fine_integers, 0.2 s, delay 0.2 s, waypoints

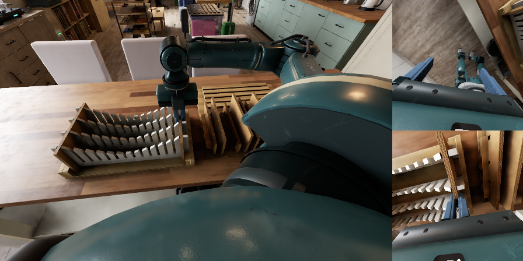R 379 -282 110, 1 0 -100, -63 -77 0, 7. L 318 243 294, 0 0 -100, 0 -100 0, 110. Base. Head -46 49. Camera 84 -56 470, 46 -47 -75, -72 -70 0
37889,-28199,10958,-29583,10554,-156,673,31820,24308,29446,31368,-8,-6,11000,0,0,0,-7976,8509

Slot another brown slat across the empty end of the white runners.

37881,-28203,10955,-29597,10503,-1,0,31819,24295,29463,31414,4,-2,11000,-35,-17,-3,-7967,8508
